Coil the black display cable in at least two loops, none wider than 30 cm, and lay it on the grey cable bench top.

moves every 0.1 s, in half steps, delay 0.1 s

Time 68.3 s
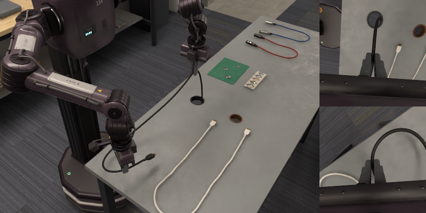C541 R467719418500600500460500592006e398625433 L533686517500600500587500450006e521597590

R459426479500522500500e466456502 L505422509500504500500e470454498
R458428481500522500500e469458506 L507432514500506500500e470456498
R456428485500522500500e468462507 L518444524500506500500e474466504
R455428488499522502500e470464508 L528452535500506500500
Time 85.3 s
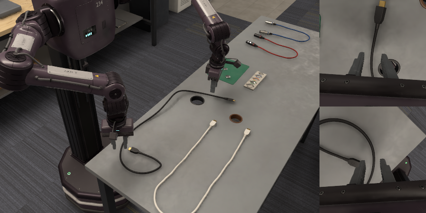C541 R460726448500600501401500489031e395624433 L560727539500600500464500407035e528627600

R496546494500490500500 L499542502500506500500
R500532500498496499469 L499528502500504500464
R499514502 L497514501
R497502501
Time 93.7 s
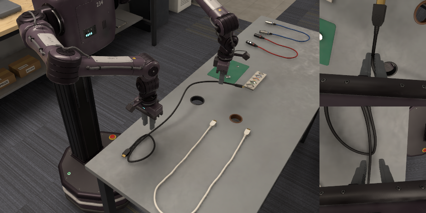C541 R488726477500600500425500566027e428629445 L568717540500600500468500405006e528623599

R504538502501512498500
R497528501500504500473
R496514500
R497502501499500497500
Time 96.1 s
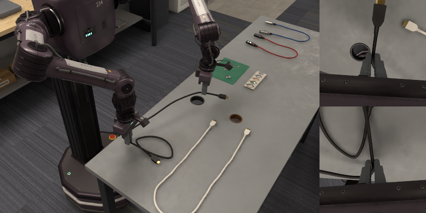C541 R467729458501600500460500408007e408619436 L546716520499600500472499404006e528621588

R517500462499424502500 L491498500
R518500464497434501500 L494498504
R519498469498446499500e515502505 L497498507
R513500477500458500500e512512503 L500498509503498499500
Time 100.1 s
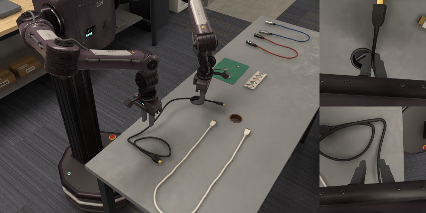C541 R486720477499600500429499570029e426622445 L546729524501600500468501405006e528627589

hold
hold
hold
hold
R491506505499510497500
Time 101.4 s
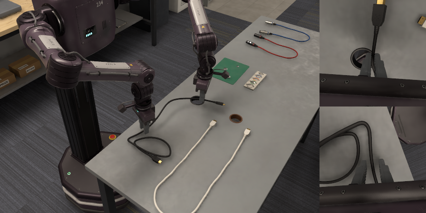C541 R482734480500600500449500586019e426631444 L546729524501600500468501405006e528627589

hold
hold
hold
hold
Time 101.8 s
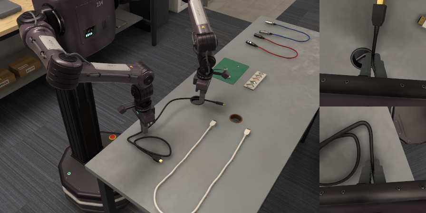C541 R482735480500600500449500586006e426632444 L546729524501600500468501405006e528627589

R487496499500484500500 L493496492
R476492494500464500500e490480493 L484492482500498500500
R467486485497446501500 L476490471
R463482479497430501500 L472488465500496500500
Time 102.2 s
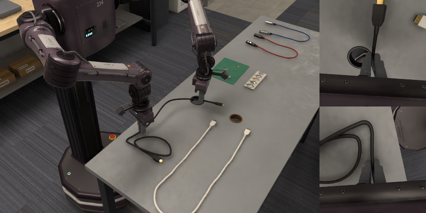C541 R479734479500600500434501575006e425630443 L544728522501600500469500405006e528627588

R464480473497424501500 L471486463
R469478466497424503500 L472486461500496500500
R475482462495424502500e479468493 L475486464
R482488461495424502500e486466498 L478486470500496500500
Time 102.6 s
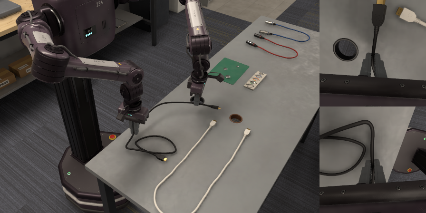C541 R472730472500600497404501527006e419624440 L538726513500600501471501404006e527627581

R490492458493424501500e478488490 L481486474
R498494457494422499500e478502490 L484486477500498500500
R507498455494422499500e482506492 L489486482500496500500
R515498456495422498500e485508493 L492486488500496500500
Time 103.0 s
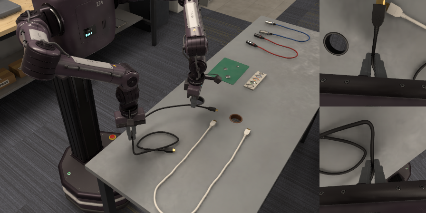C541 R471729462502600494405500469006e414620438 L534723507500600501473501404006e526626576

R524498461495424498500e491504496 L496486494500496500500
R531498466495424496500e494510495 L500488500e496488494
R536498470495422496500 L504488506498498499500e500490500
R540498474497422497500 L507484508498496499500
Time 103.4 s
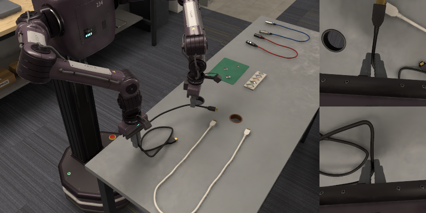C541 R477729454509599494438500421006e411621437 L534721505500600500476500403006e525625574

R546498481497422497500 L510488516
R548498487497424497500 L516488518501498498500
R545498494497434497500 L517488521501498498500
R538498499499444497500e527512512 L517490521503498499500
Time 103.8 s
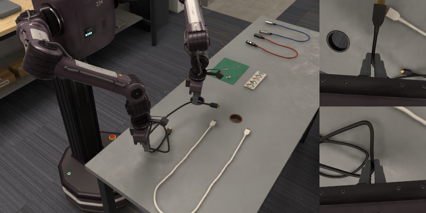C541 R488729450514599499491500400006e415619439 L536718507500600499479499402006e526623577

R525498503500458500500e524514511 L513492519
R516500503500472500500e522508510 L510492518
R506498501498484499500e515502507 L508494512501500498500
R498500499 L503498508
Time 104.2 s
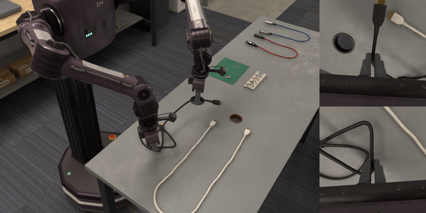C541 R494728450514599503518500402006e419620441 L538717510499600500480500402006e526623579

hold
hold
R485500500501516503500 L499502506
R474502504504534506500 L498508505
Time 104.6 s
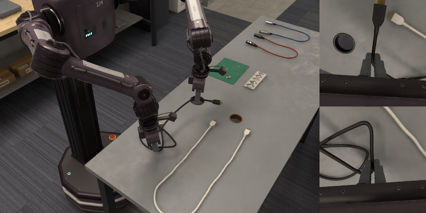C541 R494728450515599503518500402006e419620441 L538717510500600500480500402006e526623579

R461506509505550509500 L496516505500502500500
R454508514504564511500 L494520504
R454508519504572511500 L496524505501504498500
R456508524504574511500 L495526506
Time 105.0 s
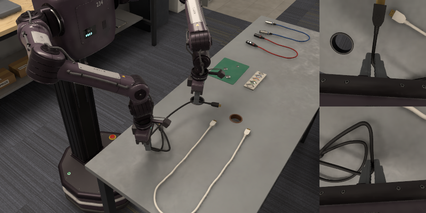C541 R486730452510600501476503403006e416623439 L537721510499600500479499402006e526624579

R459510532502574510500 L494528508
R462512535501570512500 L494528508500502500500
R471510531500556509500 L497524507500504500500
R480508524500540504520e509508504 L498518505
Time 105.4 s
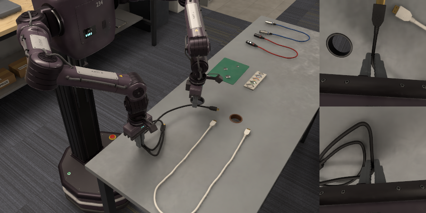C541 R478732459502600500430501429006e414628438 L536727511499600500477500403006e526628579

R490504513501520503500e509502504
hold
R498498504500500500500 L497498501
hold
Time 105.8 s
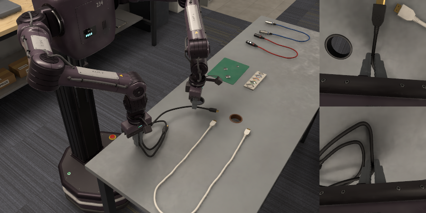C541 R476733461500600500421500439009e415629438 L536729511500600500477500403006e526629579

hold
R499494502500500500500
R499478502500506500500
R502458505500514500500
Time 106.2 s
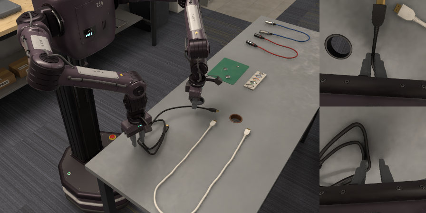C541 R477732461500600500420500440026e415629438 L536729511500600500477500403006e526629579

R509438515500536500500
R518430528500560500500e517472510
R530442545502576501500e540464523
R542462557502582501500e559464535
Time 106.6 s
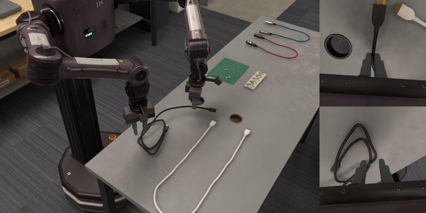C541 R480719466501600500404501471026e415624438 L536729511500600500476500403006e526629578

R547482565500584500500e565482541
R548492568500582500500e564496542
R537498559502566501500e556496541
R527498543500546500500
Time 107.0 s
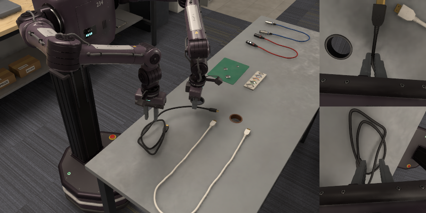C541 R491716480500600500405500531026e428619446 L536729511499600500477500403006e526629578

R512498523501526498500
R501500507
hold
hold
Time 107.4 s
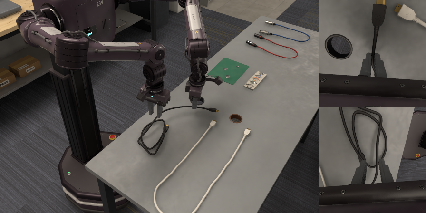C541 R493716484501600500412500547026e433619450 L536729511499600500476500403006e526629578

hold
R498504510500504500500
R499510522500508500500
R501518531500512500500
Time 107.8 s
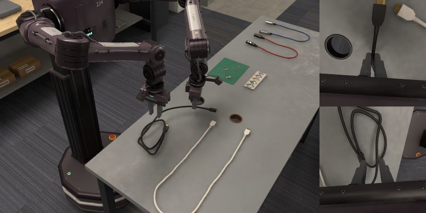C541 R493717485500600500413500549026e433620450 L536729511500600500476500403006e526629578

R503528532500516500500
R500538524500512500500
R499542513500506500500
R498536505
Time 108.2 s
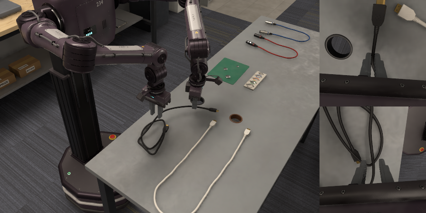C541 R494724491500600500417500556026e437625453 L536729511499600500476500403006e526629578

R497526501498500499474
R497514501
hold
hold
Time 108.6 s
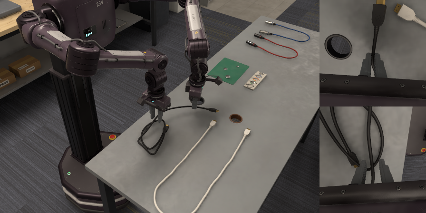C541 R494729491500600499418500557024e439628454 L536729511499600500476500403006e526629578

hold
hold
hold
hold
R489498500500486500500 L488496503
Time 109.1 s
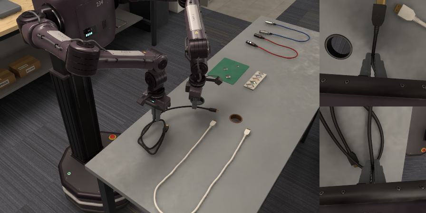C541 R494729491500600499417501556006e439628454 L536729511499600500477500403006e526629578

R478498499501468498500e491486491 L475496506
R469498495501448498500e484476486 L463494505498502504500
R462498492501434498500 L453490503498502505500e503494508
R460498486501428498500 L452488498495502506500
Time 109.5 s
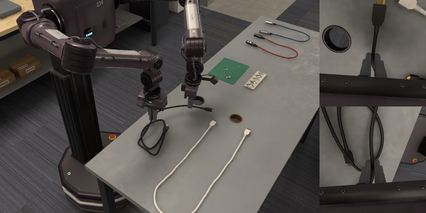C541 R490729491501600500404501529006e437625452 L530728512497600499476498403006e527629580

R463498481500428496500 L456486491493502510500
R465498475500428496500 L457486487492502512500
R468498470500426496500 L460482482492502512500
R472500465500426496500 L464482477491502511500
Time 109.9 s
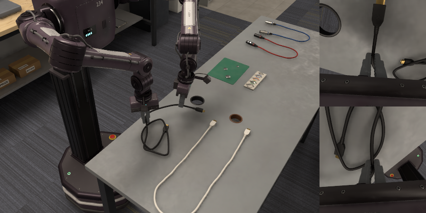C541 R483728486504600502403505475006e430620448 L520725509489599494475491404006e527628583

R477500463498426495500e475476488 L469484473491500511500
R483498459498426495500 L476486471491500509500
R487498457497426497500e475494487 L482484468492502507500
R494500455495426496500e475510482 L487488466493502506500
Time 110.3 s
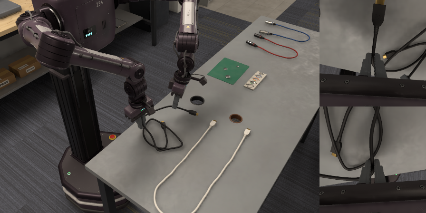C541 R480728478507600505432508427007e423615444 L513722503481597487475482405006e527629583

R498502455495426496500e482512487 L492492465494502504500
R503500455495428498500e490508493 L498494466496502500500
R509500456495428498500e495508496 L504496467
R516500459493426497500e504510500 L510498469497502497500
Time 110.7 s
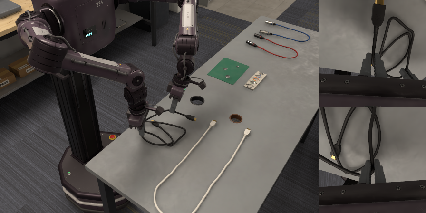C541 R481728469508600506481507402007e419616441 L511720494478596483474477406006e526630578

R519500463493428497500e508512501 L514498474
R520500472495436498500 L518498480
R519500478496446498500e516506507 L517498486499500497500
R515498482496460498500e512516503 L516500494
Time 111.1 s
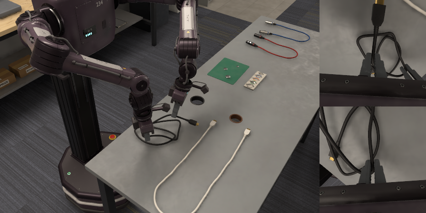C541 R486728462507600507532504405007e420617441 L513720487479596481473476407006e525630572

R509500491496472500500 L512500497500502496500
R501502494 L508498501
hold
R495500498500498500500
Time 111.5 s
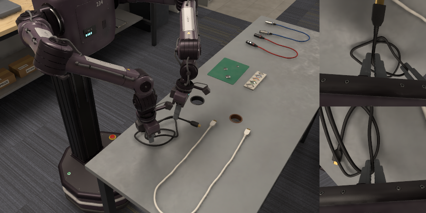C541 R489728461507600506547502412006e422619442 L514720486480596481472475407006e524630570

hold
hold
R492500499499504502500 L503498508497514497500
R489500500499510502500 L500500509494530493500
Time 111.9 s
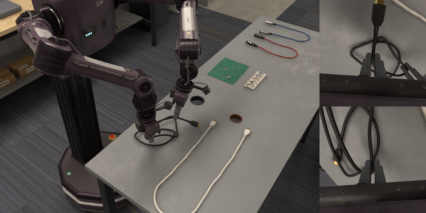C541 R489728461508599507547502412006e421619442 L514720486480596480471475408006e524630571

R486502502502516501500 L495500511492544490500
R483502503505520498500 L492502512491558487500
R485500504508520497500 L492502512490564484500
R485502504509520495500 L492502512490564484500
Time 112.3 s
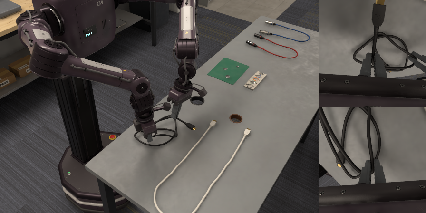C541 R487728462510599509536505407006e418620440 L512721486480596480438472427006e524628571

R484502506509522495500 L492504512490566484500
R486502507508522497500 L492504514490566484500e491476485
R487502505506522501500 L492502514490566484500
R486502507505522502500 L492500512490566484500
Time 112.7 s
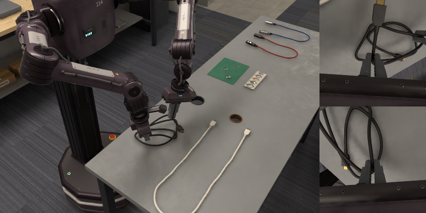C541 R485728464515598514521511403006e412622437 L509722488481596481409475468006e524624570

R488500508503520503500 L492500512489566486500
R488500508503520503500 L491500511491564487500
R489500504503518503500 L493498510492552488500
R491502500501512503500 L495500511495538491500
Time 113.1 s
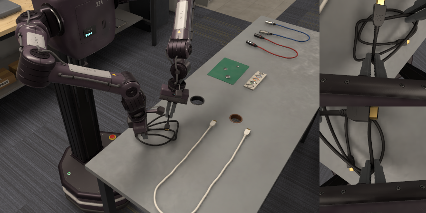C541 R484728466516598515506514401006e410624436 L507722488481596481403484515006e523619569

R494500499499506502500 L500500509498520495500
L503500508501508498500
hold
R496500498499502502500
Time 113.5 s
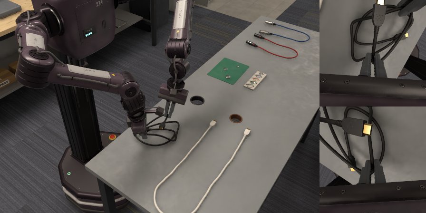C541 R483728466516598515503515401006e409625436 L506722489480596481405486528006e522618569

hold
hold
R496502498497500503500 L506510507507484499500
R499506497496500505500 L507520508512468499500
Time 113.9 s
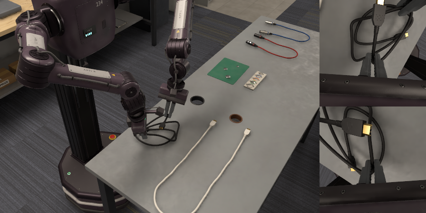C541 R483729466516598515502515401006e409625436 L506722489481596482404486526006e522618569

R501508498495502506500 L510522507513462500500
R501508498496502505500 L510522507513464500500
R501506498497500503500 L507518508509470500500
R498504499497500503500 L504512506507478499500
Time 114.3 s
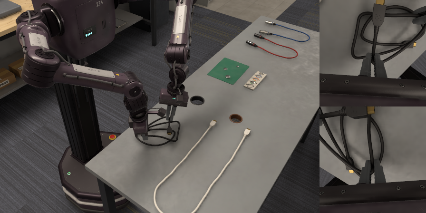C541 R484730466513598512502512401006e413625437 L508727489485598486401484498006e522622566

L502506505505488498500
R498500499
hold
hold
R498500499499502502516 L502500505500500500516
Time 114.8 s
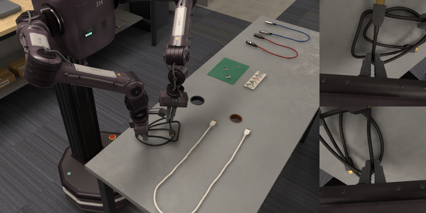C541 R484731466512599511502511401006e414625438 L508728489486598487402485490006e521623565

hold
hold
hold
R499498502
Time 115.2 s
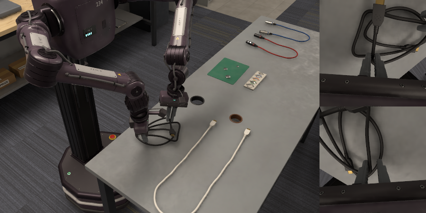C541 R484731466511599511501511401023e414625438 L508728490486598487402485489013e522623565

hold
R499496502 L499496502
R499486502 L499486502
R497474501 L501474503
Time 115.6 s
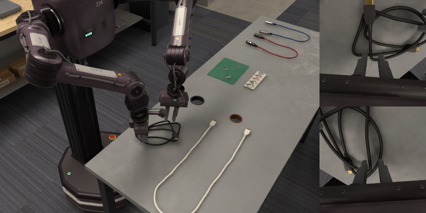C541 R484731466511599511501511401022e414625438 L508728490486598487402485490022e522623565

R496462500 L504462506
R491450496 L506450511
R481442485499502502500e476468496 L511446525503498499500
R469440471498504504505e469464495 L519448540504496495504e500464524
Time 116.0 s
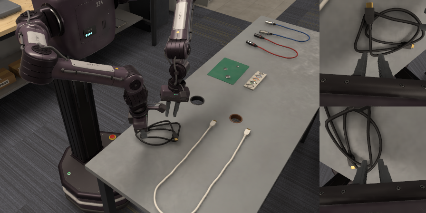C541 R483723465512599511501511401022e411621437 L509720491486598487402485490022e522619568

R459448459497508507500 L525458551508492493500e502464529
R449460453496510509509 L526468563511488490509e503472532
R446468449494512508500 L528474568510488492500e503476537
R445470447494512508510 L532474570508488493514
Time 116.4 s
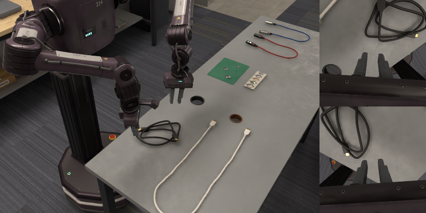C541 R474712456508599508495508400027e402614435 L515711501492599492402491483022e523611576

R444470448494512508500 L533472572507486494500
R444472450495514506506 L533472572509486495521
R443476452496514505500 L533474572508488497500
R445480453496514505504 L532476570505488498514
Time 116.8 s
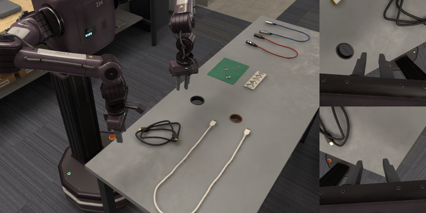C541 R462705444503600504485504401043e390612434 L522705517498600497404497473033e524607588

R452484461496512505500 L530480560503488497500
R461488469497510503503e471494502 L525484551503490497503
R469492477497508501500 L519490540503492499500
R479494484497504501500 L512492527
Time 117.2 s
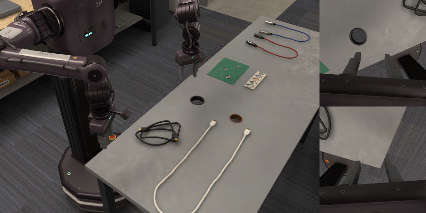C541 R451702435501600501475501403050e380612434 L529701530500600500407499464050e524605600

R488498492 L505496513500498500500
R496498498
hold
R499498502500502500500
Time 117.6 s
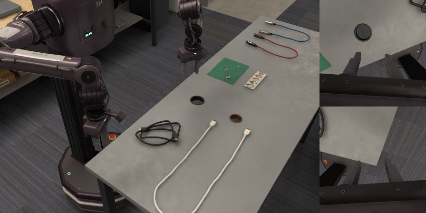C541 R449701433500600500474500404050e377612435 L531700533500600500407500462050e524605603

L498498504
hold
hold
hold
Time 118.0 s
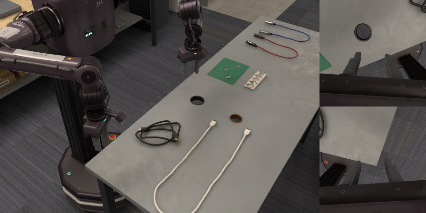C541 R449701433500600500473500404050e377612435 L531700533500600500407500462050e524605603

R500498504 L501500503
hold
hold
hold
hold
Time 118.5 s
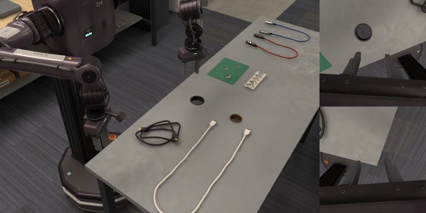C541 R449701433500600500473500404050e377612435 L531700533500600500407500462050e524605603

hold
hold
hold
hold
